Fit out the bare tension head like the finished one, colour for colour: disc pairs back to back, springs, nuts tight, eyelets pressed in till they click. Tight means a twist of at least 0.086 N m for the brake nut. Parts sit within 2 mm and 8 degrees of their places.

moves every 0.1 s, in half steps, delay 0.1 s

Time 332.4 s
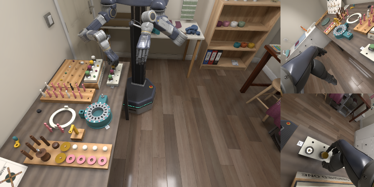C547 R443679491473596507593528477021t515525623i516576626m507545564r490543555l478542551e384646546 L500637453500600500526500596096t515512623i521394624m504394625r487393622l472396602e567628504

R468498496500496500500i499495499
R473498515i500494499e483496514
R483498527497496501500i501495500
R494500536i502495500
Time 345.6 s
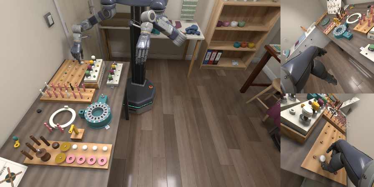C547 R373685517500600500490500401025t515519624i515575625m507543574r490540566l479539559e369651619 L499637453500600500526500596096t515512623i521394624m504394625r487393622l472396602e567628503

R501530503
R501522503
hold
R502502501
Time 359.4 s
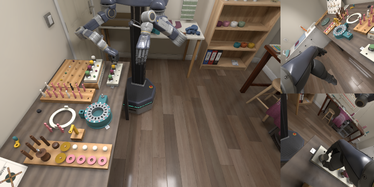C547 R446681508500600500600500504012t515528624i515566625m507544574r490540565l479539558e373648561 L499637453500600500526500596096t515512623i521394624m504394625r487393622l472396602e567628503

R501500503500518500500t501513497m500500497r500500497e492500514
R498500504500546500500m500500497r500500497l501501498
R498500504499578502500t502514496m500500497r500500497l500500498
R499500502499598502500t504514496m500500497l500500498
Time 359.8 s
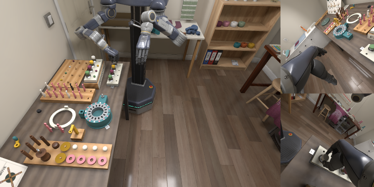C547 R446681508500600500599500487011t513528624i515565625m507544569r490540561l479540555e371649565 L499637453500600500526500596096t515512623i521394624m504394625r487393622l472396602e567628503

R499500502498602499500m500500497r500501497l500500498
R497500501498602499500
R497500501500602500500t508513497m500500497r500501498l500501498
R496500500500604500500e534530466
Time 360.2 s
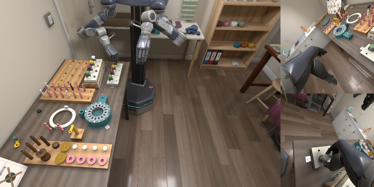C547 R446681508500600500564500423011t510529623i516565625m507544566r490541558l479540553e371654574 L499637453500600500526500596096t515512623i521394624m504394625r487393622l472396602e567628503

R496500500500606500500t511513497m500501498r500501499
R500498504500598500500
R506498506500578500500
R509498505500556500500t511511497r499501499
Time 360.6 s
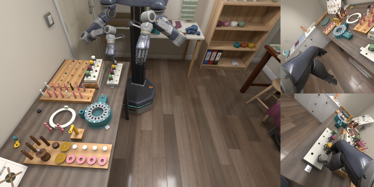C547 R444681508500600500493500400008t510531623i515562625m507545563r490542557l478541551e381662564 L499637453500600500526500596096t515512623i521394624m504394625r487393622l472396602e567628503

R511498504500534500500
R512498502500520500500t513510497i501491497r500501499e520496477
Re509494484
hold
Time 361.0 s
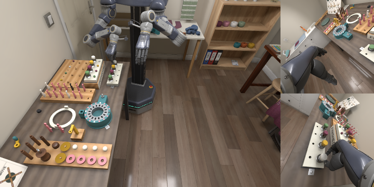C547 R444681508500600499463500407007t510532623i515561624m507545563r490542556l478541551e388663558 L498637453500600500526500596096t515512623i521394624m504394625r487393622l472396602e567628503

hold
hold
Rt508506499i501494499
Rt501501500i500499500
Rt500499500i500501500
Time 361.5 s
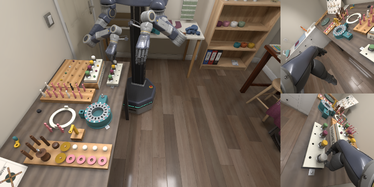C547 R444681508500600499462500408007t509531623i515562625m507545563r490543556l478541551e388663558 L499637453500600500526500596096t515512623i521394624m504394625r487393622l472396602e567628503

Rt501498500i500502500
Rt502497500i500502499
Rt503494500i500505499m500500502r500499501l500499501
Rt506493501i500506500m500499505r500497503l500499504
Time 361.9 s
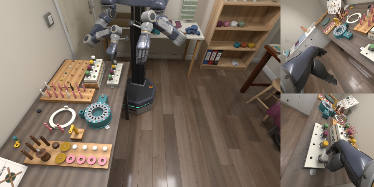C547 R445681508500600499462500407013t508527623i515566625m507545563r490543556l478541551e388663557 L499637453500600500526500596096t515512623i521394624m504394625r487393622l472396602e567628503

Rt506494501i500506500m500500506r500498506l500499503
Rt504497501i500503501m499500506r500499504l501499506
Rm499500506r500500503l501499504
Rr500500502l501499504
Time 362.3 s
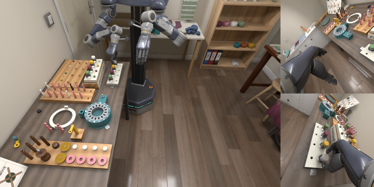C547 R446681508500600500462500407023t515521624i515573625m506544570r490540561l479539557e389663557 L499637453500600500526500596096t515512623i521394624m504394625r487393622l472396602e567628503

Rm500500502r500500502l500500502
R499494502500496500500m500500501r500500502
R499484502500488500500r500500502
R499476502500480500500m500500501r500500502
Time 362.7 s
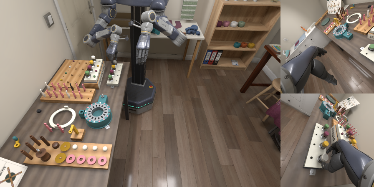C547 R445680508500600500465500406023t515521624i515573626m506544573r490540564l478539559e388663557 L499637453500600500526500596096t515512623i521394624m504394625r487393622l472396602e567628503

R501470503500476500500
R501472503500478500500
R499486502499488502500
R499496502
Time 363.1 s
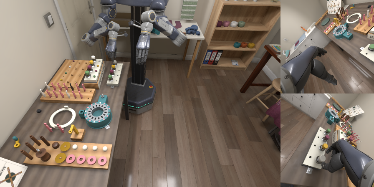C547 R445675508500600500480500402022t515521624i515573626m506544574r490540566l479539559e385660557 L499637453500600500526500596096t515512623i521394624m504394625r487393622l472396602e567628503

hold
hold
Re489488499
Re474464490
Re466446483
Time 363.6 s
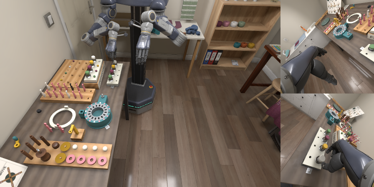C547 R445675508500600499480499402022t515521624i515573626m506544574r490540566l479539559e384659557 L499637453500600500526500596096t515512623i521394624m504394625r487393622l472396602e567628503

R499498502501500498500e466438483
Re470434484
Re473430483
R501500503e476428485
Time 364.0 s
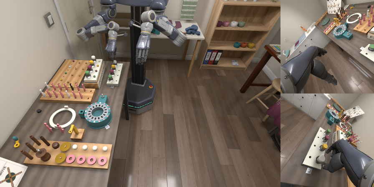C547 R445675508500600500480500402022t515521624i515573626m506544574r490540566l479539559e377646553 L499637453500600500526500596096t515512623i521394624m504394625r487393622l472396602e567628503

Re483426486
Re488438489
hold
hold
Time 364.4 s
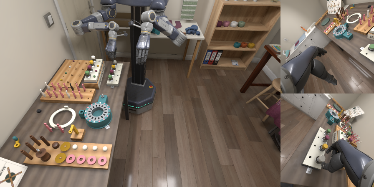C547 R445675508500600500480500402022t515521624i515573626m506544574r490540566l479539559e374630550 L499637453500600500526500596096t515512623i521394624m504394625r487393622l472396602e567628503

hold
R499478502t500503500i500496500
R495454502t500504500i500495500
R479432497499498502500t500504500i500495500e486462508
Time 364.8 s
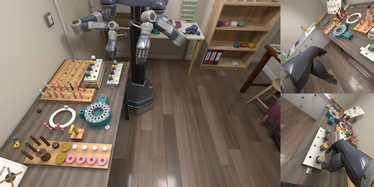C547 R445674508500600500480500402022t515521624i515573626m506544574r490540566l479539559e373629549 L499637453500600500526500596096t515512623i521394624m504394625r487393622l472396602e567628503

R457424490t500504500e467460530
R429442484500498500500t501506499i501492498e455478562
R407468478t500501500i500499500e449500584
R395486474500498500500t500504499i500494499e450510596
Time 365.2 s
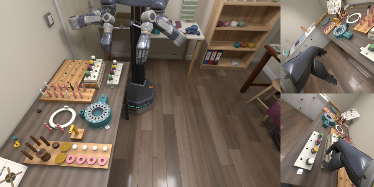C547 R436659505500600500481500402013t515527624i516566625m506544574r490540566l479539559e367622556 L499637453500600500526500596096t515512623i521394624m504394625r487393622l472396602e567628503

R394496473500496500500t499498501i499502501e464514590
R394500473e473516583
R395500474500498500500t500498501e482514570
R395500474i500502500e489516558
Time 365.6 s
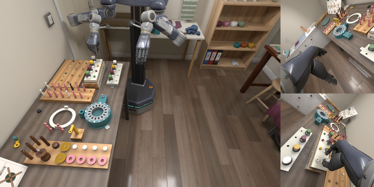C547 R413658499500600500483500401012t515527624i515565626m506544574r490540566l479539559e359625576 L499637453500600500526500596096t515512623i521394624m504394625r487393622l472396602e567628503

R394500473499498502500e492514548
R393500475499496502500e495504534
R395500474e496504523
R395500474497498501500e499504513
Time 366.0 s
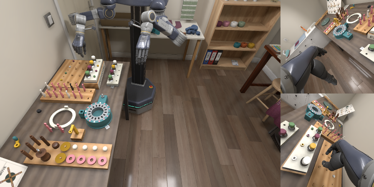C547 R389658493500600500485501401014t515527625i515567625m506544574r490540566l479539559e357627587 L499637453500600500526500596096t515512623i521394624m504394625r487393622l472396602e567628503

R395500474499498502500
R397502475499498502500
R400510475500496500500
R411534479
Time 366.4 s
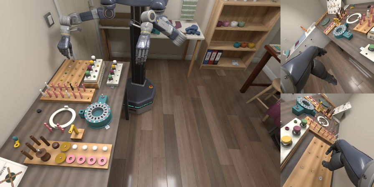C547 R366658487500600500487500401014t515527625i515567626m506544574r490540566l479539559e357628588 L499637453500600500526500596096t515512623i521394624m504394625r487393622l472396602e567628503

R427562483499498502500e507524488
R456584489e510536494
R483594498499498502500e513546498
R499582502e512542502
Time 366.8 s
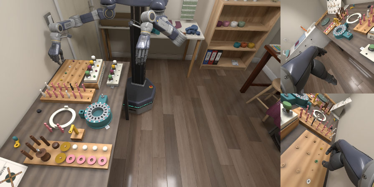C547 R349671483501600500489500401014t515527625i515567626m506544574r490540566l479539559e359633585 L499637453500600500526500596096t515512623i521394624m504394625r487393622l472396602e567628503

R501558503
R502530501
R504510502
R502500501
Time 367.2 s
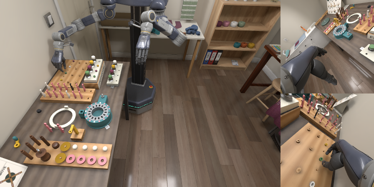C547 R349685483500600500490500401014t515527625i515567626m506544574r490540566l479539559e361640586 L499637453500600500526500596096t515512623i521394624m504394625r487393622l472396602e567628503

hold
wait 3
R504496502
hold
hold
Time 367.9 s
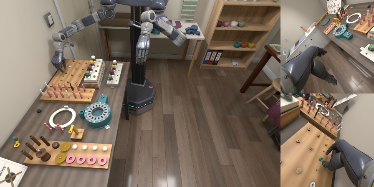C547 R349685482500600500490500401014t515527625i515567626m506544574r490540566l479539559e361640586 L499637453500600500526500596096t515512623i521394624m504394625r487393622l472396602e567628503

hold
R503510504
R504522505
R504528505
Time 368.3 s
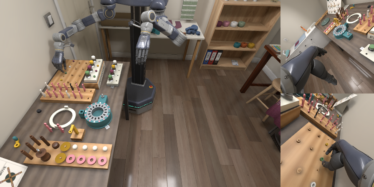C547 R349686483500600500490500401014t515527625i515567626m506544574r490540566l479539559e361641586 L499637453500600500526500596096t515512623i521394624m504394625r487393622l472396602e567628503

R503526504
R501520503
R501512503
hold
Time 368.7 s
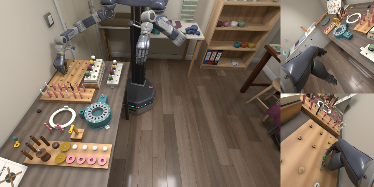C547 R349692483500600500489500401014t515527625i515567626m506544574r490540566l479539559e362644586 L499637453500600500526500596096t515512623i521394624m504394625r487393622l472396602e567628503

hold
R502500501t500506500i500495500
hold
Rt500507500i500494500
Rt500506500i501493500
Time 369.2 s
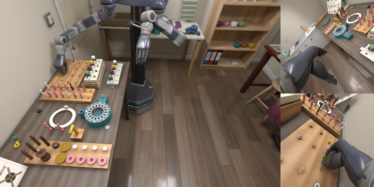C547 R349692483500600500490500401008t515531625i515564626m506544574r490540566l479539559e362644586 L499637453500600500526500596096t515512623i521394624m504394625r487393622l472396602e567628503

Rt500501500i501493500
Ri501491499
Rt500500499i501492499
Rt501508498i501492498
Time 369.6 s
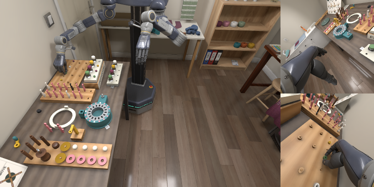C547 R349692483500600500489499401005t515532625i516560627m506544574r490540566l479539559e362644586 L499637453500600500526500596096t515512623i521394624m504394625r487393622l472396602e567628503

Rt501513496i502489496m500500497r500500498l500500498
Rt501516496i502486495r500500497l501500497
R503500504i502486495m500500497r500500497
R503496504t502513496m500500497r500500497l501501497
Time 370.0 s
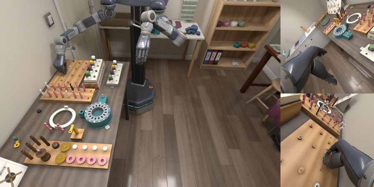C547 R349692483500600500489500401002t514535624i516559626m506544572r490540563l479539557e362644586 L499637453500600500526500596096t515512623i521394624m504394625r487393622l472396602e567628503

R501492503t503513496m500500497r500500497
R501486503m500500497r500500497l500500498
R502474501m500500497r500500497l500500498
R502462501e491476495
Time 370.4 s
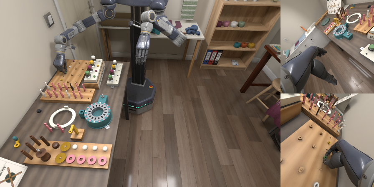C547 R349690483500600500489500401002t514534625i516559626m506544568r490540560l479540554e362644586 L499637453500600500526500596096t515512623i521394624m504394625r487393622l472396602e567628503

R502442501500498500500t503513496m500500497r500501498l500501498e487464495
R501420503
R506404501500496500500m500500497r499501498l500501498
R514398499500488500500
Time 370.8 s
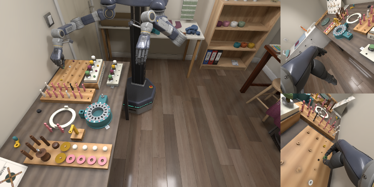C547 R349676483500600500490500400003t514534625i516559626m506544565r491541558l479541552e359637586 L499637453500600500526500596096t515512623i521394624m504394625r487393622l472396602e567628503

R536408492500484500500e493454480
R562430486500482500500t503513496m500501499r500502499e497462473
R586454481500482500500e501476469
R598478479501482498500e505488466
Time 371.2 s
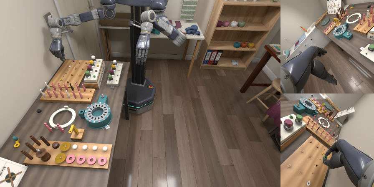C547 R359658481500600500503500400003t514534625i516559626m506545563r490542556l478541551e358628583 L499637453500600500526500596096t515512623i521394624m504394625r487393622l472396602e567628503

R603492479500482500500e508496465
R603496479500484500500e510498462
R603496479498484499500e512498457
R603496479498482499500e515496451
